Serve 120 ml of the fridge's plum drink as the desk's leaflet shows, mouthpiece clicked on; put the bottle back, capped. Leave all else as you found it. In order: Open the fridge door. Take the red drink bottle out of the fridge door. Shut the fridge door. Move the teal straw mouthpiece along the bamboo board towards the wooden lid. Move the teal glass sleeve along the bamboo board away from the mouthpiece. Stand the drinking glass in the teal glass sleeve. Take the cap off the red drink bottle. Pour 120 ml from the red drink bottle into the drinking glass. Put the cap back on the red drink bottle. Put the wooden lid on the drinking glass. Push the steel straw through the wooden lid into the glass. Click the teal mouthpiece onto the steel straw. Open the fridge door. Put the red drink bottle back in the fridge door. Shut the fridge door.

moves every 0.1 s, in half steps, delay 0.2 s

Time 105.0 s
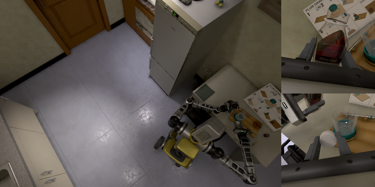C569 R744897315517540590598500481037e719864195 L750888360597500525518570431054e629888363

R515508487504504498500 L524502491514500503500
R506504496 L510504493518500505500
L502504494520500505500
L500502494522500505500
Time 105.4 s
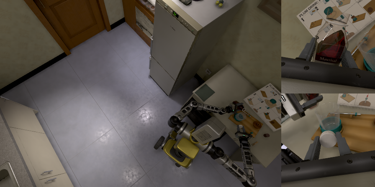C569 R750901310522534591597500476037e717862194 L758888357597500524516575436054e634886358

L502504494520500505500
L502504496518500505500
L500502498514500503500
L500500498510500501500
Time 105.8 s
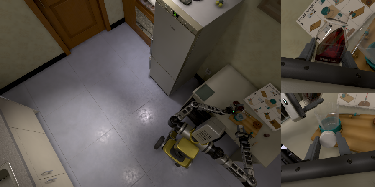C569 R750901310522534591597500476037e717862194 L759889356597500524512586450054e635884358

hold
hold
hold
hold
